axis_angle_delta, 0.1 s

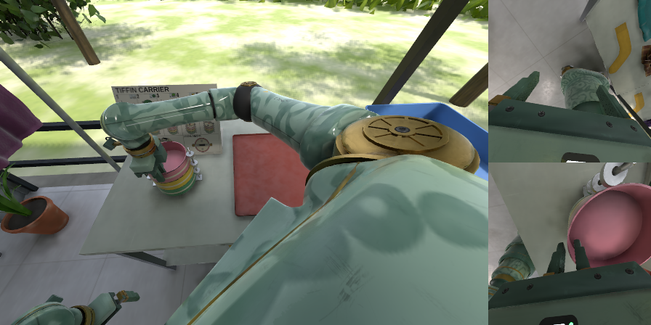R 501 -109 950, 1 1 -100, 75 -67 0, 18. L 343 218 769, 0 0 -100, 0 -100 0, 110. Base. Head -50 52. Camera 109 -58 1385, 40 -47 -78, -76 -65 0

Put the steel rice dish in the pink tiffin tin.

right position: 0.0 0.0 0.6
left position: 0.0 0.0 0.0
base: 0.0 0.0 0.0
